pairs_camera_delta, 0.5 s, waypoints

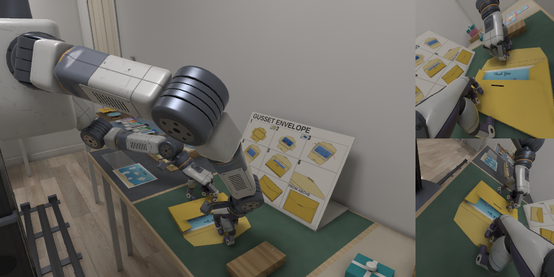R 48 293 809, 4 96 28, -40 -24 89, 9, tips 18 29 106, 18 63 108, 6 43 74, -10 40 66, -21 39 60. L -15 221 971, 12 95 30, -92 -1 40, 37, tips 15 -11 113, 15 -82 114, 6 -44 74, -10 -40 66, -21 -39 60. Base. Camera 547, -2 -94 -34

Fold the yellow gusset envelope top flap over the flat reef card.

R: position x=-1 y=-3 z=+2 rotation rx=+5.9 ry=-0.9 rz=+2.2 grip=+3 thumb thumb_x=-1 thumb_y=+0 thumb_z=+0 index index_x=-1 index_y=+5 index_z=+2 middle middle_x=+0 middle_y=+0 middle_z=+0 ring ring_x=+0 ring_y=+0 ring_z=+0 little little_x=+1 little_y=+0 little_z=+1 | L: position x=+0 y=+2 z=+0 rotation rx=+0.0 ry=+0.0 rz=+0.2 grip=-1 thumb thumb_x=+0 thumb_y=-1 thumb_z=+0 index index_x=+0 index_y=+0 index_z=+1 middle middle_x=+0 middle_y=+0 middle_z=+0 ring ring_x=+0 ring_y=+0 ring_z=+0 little little_x=+0 little_y=+0 little_z=+2 | base forward=+0 left=+0 turn_left=+0.0
